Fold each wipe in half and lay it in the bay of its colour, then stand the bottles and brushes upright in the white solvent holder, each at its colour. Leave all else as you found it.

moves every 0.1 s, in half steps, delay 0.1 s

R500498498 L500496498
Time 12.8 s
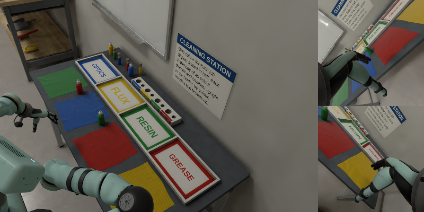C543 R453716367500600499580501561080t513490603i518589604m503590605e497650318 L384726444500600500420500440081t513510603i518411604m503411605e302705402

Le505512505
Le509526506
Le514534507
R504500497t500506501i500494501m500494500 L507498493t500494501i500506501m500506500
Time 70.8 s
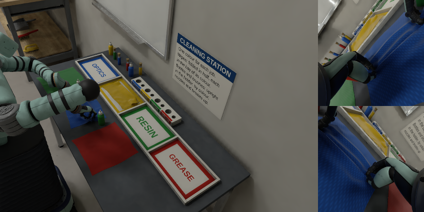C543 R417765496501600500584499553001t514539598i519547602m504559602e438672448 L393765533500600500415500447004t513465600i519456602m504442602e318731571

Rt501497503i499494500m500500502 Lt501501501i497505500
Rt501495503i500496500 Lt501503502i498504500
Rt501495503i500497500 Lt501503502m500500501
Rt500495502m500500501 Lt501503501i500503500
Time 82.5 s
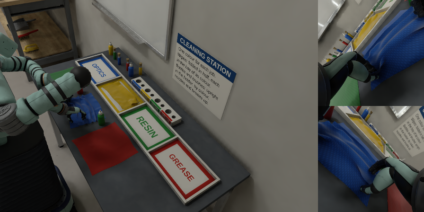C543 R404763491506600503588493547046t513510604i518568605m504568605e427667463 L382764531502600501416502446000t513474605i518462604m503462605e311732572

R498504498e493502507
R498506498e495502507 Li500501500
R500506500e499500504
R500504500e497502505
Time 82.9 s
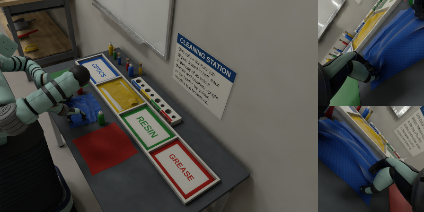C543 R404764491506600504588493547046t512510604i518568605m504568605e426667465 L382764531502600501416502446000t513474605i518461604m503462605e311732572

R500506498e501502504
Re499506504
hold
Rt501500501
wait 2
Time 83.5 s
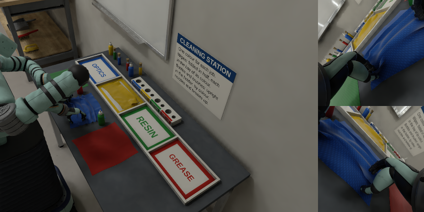C543 R404764491505600503588494547045t512510604i518568605m504568605e425666465 L382764531502600501416502446000t513474605i518460605m503462606e311732572

R502506500t501504500i500496500m500496500
R504506501t501505500i500495500m500495500
R506506501i500495500m500495500
R508506500t501500500i500495500m500495500
R509506502i500495500m500495500
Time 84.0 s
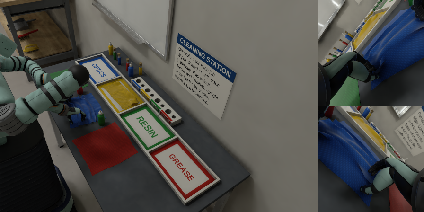C543 R404764491505600503588494547042t512509605i517563605m504563605e426666464 L382764531502600501416502446000t513473605i518460605m503462606e311732572

R507506503i500495500m500495500
R506506501t501502500i500495500m500495500
R506506501t501502500i500495500m500495500
R507506503i500495500m500495500
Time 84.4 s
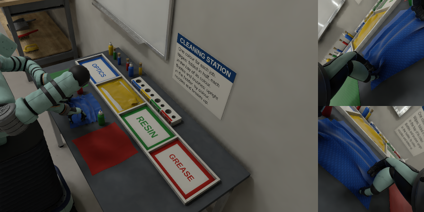C543 R405764492505600503588494547040t512504604i517557605m504557605e426666463 L382764531502600501416502446000t513474605i518460605m503462606e311732572

R507506503i500495500m500495500
R507506503t501504500i500495500m500495500
R509506502t501504500i500495500m500495500
R509506502t501504500i500495500m500495500
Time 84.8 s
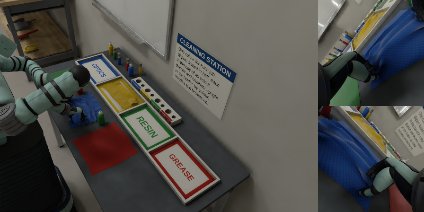C543 R406764492505600503588494547037t512502604i517551605m504551605e427666463 L382764531502600501416502446000t513474605i518460605m503462606e311732572

R509506502t501514500i500495498m500498499
R509506502t501503500i500498500m500498500
R509506502t501518500i500492497m500496498
R509506502t502534496i499485493m500492496
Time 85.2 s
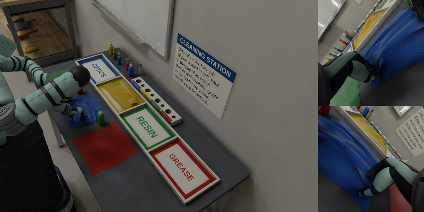C543 R407764493505600503588495547035t512499604i517546605m504547605e427666462 L381764531502600501416502446000t513474605i518460605m503462606e311732572

Rt504547490i498479488m500489494
Rt504546489
Rt501509499i500503505m500498503
Rt502515495i499494500m501495501
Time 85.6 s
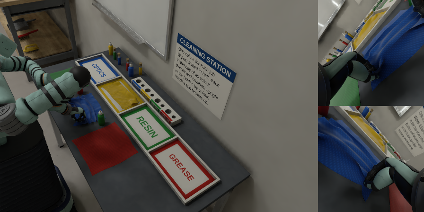C543 R408765493505600503588494547000t512526602i517532598m503536599e427666462 L382764531502600501416502446000t513474605i518460605m503462606e311732572

Rt504529486i497484490m502490497
Rm502490495
Rt505525489i498489492m501495498
Rt505518493i499494496m500498499 Lt499496499
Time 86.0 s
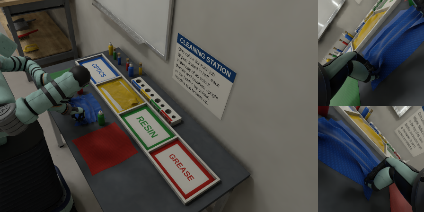C543 R407765493506600503588493547000t510528602i516529600m504533602e427666463 L382764531502600501416502446000t513474605i518460605m503462606e311732572

Rt504512497i500498499m500499500
Rt503507499i500500501m500501501
Rt503504500i500501501m500502501
Rt502502500i500501501m500502501
Rt502500500i501502501
Ri501502501
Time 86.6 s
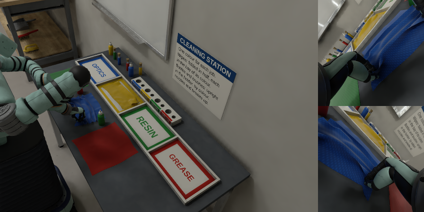C543 R408765493506600503588493547000t511527603i517533602m504535604e427666463 L382764531502600501416502446000t513474605i518460605m503462606e311732572

Rt502498501i501503501m499501501
R497504496500500500500
R495504495t501497501i500502501m500501501
R490504492498500502500
R484504491
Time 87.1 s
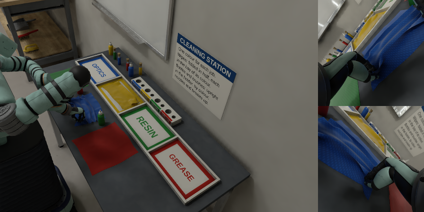C543 R407765493506600503588493546000t512528603i517536603m504537605e427666463 L382764531502600501416502446000t513474605i518461605m503462606e311732572

R482504489498500502500t501496501m500499500
R479506488499500504500
R479508488i500501500
R479510486497498505500t500504501i500505502m500497497
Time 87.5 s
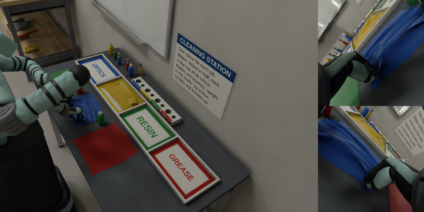C543 R405764492505600503588495546006t513524604i517537604m503547609e426665464 L382764531502600501416502446000t513474605i518461605m503462606e311732572

R479512486t500508500i500510502m501499495
R481514485497500505500t500508500i500510502m501495494
R483512487i500507501m501489493
R486508491497500507500i501505500m501485493
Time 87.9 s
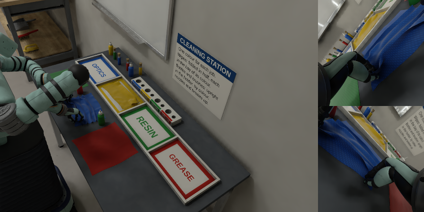C543 R402764490504600502588496547007t513530605i517542605m503558607e425666465 L382764531502600501416502446000t513474605i518461605m503462606e311732572

R491506494i501504500m501485494
Ri501504499m500495499
Ri500504499m500501503
Ri500504497m500503503
